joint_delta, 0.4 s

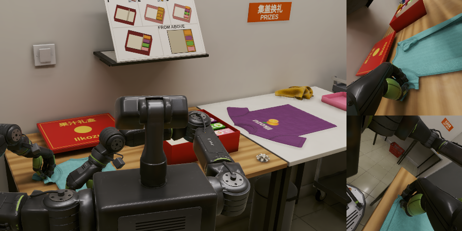R joints 101 4 -87 109 101 -52 2, 249 170 14, -1 2 -100, -25 97 2, 1, tips 16 42 121, 20 57 124, 4 59 124, -12 57 121, -28 59 109. L joints 87 75 -73 110 103 -66 -14, 448 283 14, 2 -2 -100, -67 74 -3, 0, tips 17 -44 121, 21 -59 124, 4 -59 124, -12 -59 121, -28 -61 110. Torso joints 241. Base. Camera -805 195 731, 89 -26 -37, -26 -96 4

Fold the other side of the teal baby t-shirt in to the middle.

R499506500504501498498499t500506498i500493498m500496500r500497500l500498500 L499494499497496501504500t500494498i499505499m500502500r500503500l500502500 B500500500
